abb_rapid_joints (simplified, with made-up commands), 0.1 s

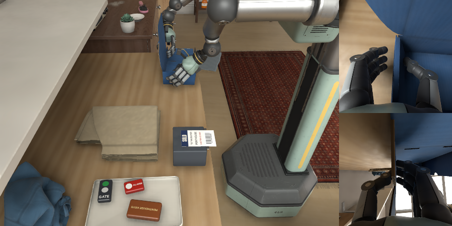R joints 79 50 -111 68 -25 54 -48, 621 -221 54, 5 84 -54, -100 5 -1, 0, tips 0 -8 142, 23 8 145, 0 7 145, -23 6 145. L joints 93 2 -126 102 -57 -52 -85, 591 -7 39, 74 -7 -67, -8 -100 2, 35, tips 0 26 143, 23 -26 145, 0 -26 145, -23 -27 145. Torso joints 727. Base. Camera 601 1086 721, 0 -77 -64, -100 1 -1
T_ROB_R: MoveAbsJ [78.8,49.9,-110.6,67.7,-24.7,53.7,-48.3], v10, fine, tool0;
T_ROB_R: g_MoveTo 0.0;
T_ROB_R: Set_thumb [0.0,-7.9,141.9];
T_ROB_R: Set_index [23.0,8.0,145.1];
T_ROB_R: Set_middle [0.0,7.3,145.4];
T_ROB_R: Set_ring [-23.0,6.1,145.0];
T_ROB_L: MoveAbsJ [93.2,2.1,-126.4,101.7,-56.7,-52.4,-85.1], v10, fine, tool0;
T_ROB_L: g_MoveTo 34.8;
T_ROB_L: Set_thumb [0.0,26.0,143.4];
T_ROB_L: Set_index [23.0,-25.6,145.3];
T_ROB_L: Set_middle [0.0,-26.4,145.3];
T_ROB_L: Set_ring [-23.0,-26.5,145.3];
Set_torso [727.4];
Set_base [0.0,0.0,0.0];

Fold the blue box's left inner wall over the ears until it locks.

T_ROB_R: MoveAbsJ [78.4,49.7,-110.7,67.3,-24.6,53.9,-48.5], v40, fine, tool0;
T_ROB_R: Set_thumb [0.0,11.5,130.5];
T_ROB_R: Set_index [23.0,-7.7,137.3];
T_ROB_R: Set_middle [0.0,-0.3,142.4];
T_ROB_R: Set_ring [-23.0,-1.2,141.7];
T_ROB_L: MoveAbsJ [92.9,2.1,-126.6,101.6,-55.4,-52.8,-85.5], v40, fine, tool0;
T_ROB_L: g_MoveTo 17.7;
T_ROB_L: Set_thumb [0.0,13.5,140.4];
T_ROB_L: Set_index [23.0,-19.6,144.3];
T_ROB_L: Set_middle [0.0,-20.5,144.3];
T_ROB_L: Set_ring [-23.0,-20.5,144.4];
